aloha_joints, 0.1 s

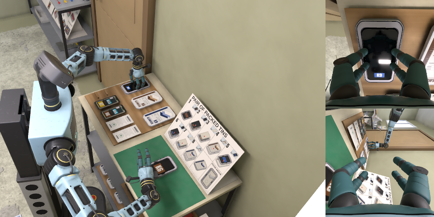R joints 61 68 -92 102 1 55 58, 413 -108 173, 0 100 0, -1 0 100, 57, tips 19 -37 131, 19 37 131, -19 37 131, -19 -37 131. L joints 58 68 -67 63 -97 78 -77, 479 541 30, 0 0 -100, 34 -94 0, 50, tips 19 33 131, 19 -33 131, -19 -33 131, -19 33 131. Torso joints 710. Base. Camera 247 -1001 1474, 18 66 -73, 98 -18 7
[1.006, 1.183, -1.172, 1.101, -1.696, 1.356, -1.336, 0.44, 0.019, 0.033, 0.131, 0.019, -0.033, 0.131, -0.019, -0.033, 0.131, -0.019, 0.033, 0.131, 1.057, 1.179, -1.597, 1.784, 0.009, 0.965, 1.020, 0.51, 0.019, -0.037, 0.131, 0.019, 0.037, 0.131, -0.019, 0.037, 0.131, -0.019, -0.037, 0.131, 0.710, 0.000, 0.000, 0.000]

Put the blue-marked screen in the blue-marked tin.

[1.009, 1.184, -1.171, 1.103, -1.697, 1.361, -1.335, 0.49, 0.019, 0.035, 0.131, 0.019, -0.035, 0.131, -0.019, -0.035, 0.131, -0.019, 0.035, 0.131, 1.057, 1.179, -1.597, 1.784, 0.009, 0.965, 1.019, 0.52, 0.019, -0.037, 0.131, 0.019, 0.038, 0.131, -0.019, 0.037, 0.131, -0.019, -0.037, 0.131, 0.710, 0.000, 0.000, 0.000]
